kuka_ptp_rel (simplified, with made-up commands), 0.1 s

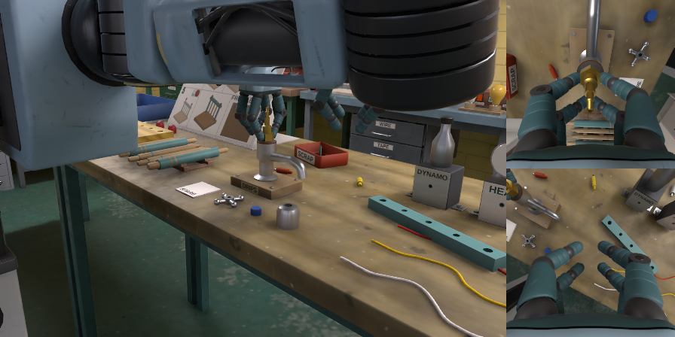R joints 90 88 -73 135 -86 79 -71, 404 -264 1048, 36 20 -91, 49 -87 0, 19, tips 18 -18 131, 19 18 131, -19 18 131, -19 -18 131. L joints 90 13 -85 89 90 -95 79, 445 -20 979, 0 0 -100, -100 -4 0, 21, tips 19 18 131, 19 -19 131, -19 -7 127, -19 5 127. Torso joints 685. Base. Camera -170 -652 1174, 65 69 -30, 73 -68 1

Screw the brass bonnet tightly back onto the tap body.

R: PTP_REL {A1 0.08, A2 0.00, A3 0.07, A4 -0.03, A5 0.11, A6 0.09, A7 -0.02}
R: GRIP(19.5)
L: PTP_REL {A1 0.30, A2 -0.77, A3 -0.22, A4 -1.37, A5 0.20, A6 0.12, A7 -12.76}
L: GRIP(6.1)
